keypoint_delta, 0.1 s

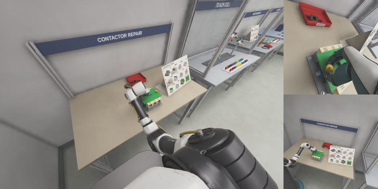R 3 594 538, -2 100 0, 32 1 95, 20, tips 17 30 124, 24 65 125, 6 66 125, -10 41 57, -21 40 52. Base. Head -32 46. Camera 709, 0 72 69, 100 0 0

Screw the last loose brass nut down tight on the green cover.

R500500500497500520508500478t500513496i498491497m500492497r500500500l500501499 B500500500
